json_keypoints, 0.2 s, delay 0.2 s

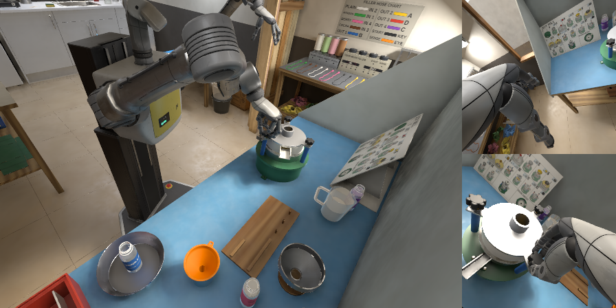R 529 47 983, 0 0 -100, 98 -20 0, 23, tips 15 30 134, 26 68 135, 7 69 135, -11 47 60. L 385 555 1196, 0 0 -100, -100 0 0, 104, tips 9 10 133, 25 -112 135, 7 -113 135, -11 -113 131. Base. Camera 575 -679 1464, -19 74 -65, 95 30 7
{"right": {"points": [529.0, 47.2, 1103.2, 508.1, 51.7, 983.1, 550.0, 43.0, 983.2], "thumb": [15.2, 29.6, 133.5], "index": [25.9, 68.3, 135.5], "middle": [7.2, 68.9, 134.6], "ring": [-11.0, 46.8, 60.2]}, "left": {"points": [385.5, 555.3, 1316.3, 323.4, 555.2, 1196.5, 447.1, 555.2, 1196.2], "thumb": [8.8, 9.9, 133.1], "index": [24.9, -112.4, 134.9], "middle": [6.5, -112.6, 135.3], "ring": [-11.3, -113.3, 131.3]}, "base": [0.0, 0.0, 0.000]}

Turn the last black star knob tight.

{"right": {"points": [529.1, 48.6, 1103.4, 518.3, 56.3, 983.4, 538.9, 40.0, 983.4], "thumb": [16.2, 58.6, 122.5], "index": [23.1, 51.2, 129.4], "middle": [6.0, 56.7, 129.1], "ring": [-10.9, 46.2, 60.3]}, "left": {"points": [385.7, 555.4, 1316.3, 323.5, 555.2, 1196.4, 447.2, 555.2, 1196.1]}}
